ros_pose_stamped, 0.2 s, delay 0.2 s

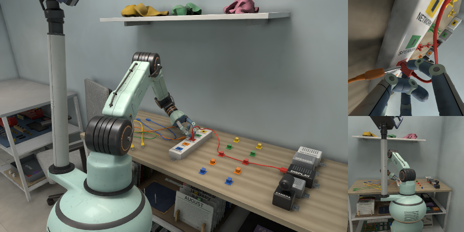R 469 25 58, -15 -82 -55, -6 -55 83, 24, tips 0 28 102, 15 2 144, -15 8 146. Base. Camera -478 -604 622, 73 57 -37, 60 -80 -3
pose: {position: {x: 0.4694, y: 0.0250, z: 0.0577}, orientation: {x: 0.879, y: -0.064, z: -0.054, w: 0.470}}
gripper: {position: 0.0245}
thumb: {thumb_x: 0.0000, thumb_y: 0.0284, thumb_z: 0.1018}
index: {index_x: 0.0151, index_y: 0.0016, index_z: 0.1442}
middle: {middle_x: -0.0150, middle_y: 0.0082, middle_z: 0.1461}
base: {forward: 0.0000, left: 0.0000, turn_left: 0.000}

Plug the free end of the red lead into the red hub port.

pose: {position: {x: 0.4655, y: 0.0228, z: 0.0518}, orientation: {x: 0.881, y: -0.102, z: 0.018, w: 0.462}}
gripper: {position: 0.0094}
thumb: {thumb_x: 0.0000, thumb_y: 0.0283, thumb_z: 0.1019}
index: {index_x: -0.0084, index_y: -0.0038, index_z: 0.1311}
middle: {middle_x: 0.0060, middle_y: -0.0035, middle_z: 0.1341}
base: {forward: 0.0000, left: -0.0001, turn_left: 0.000}
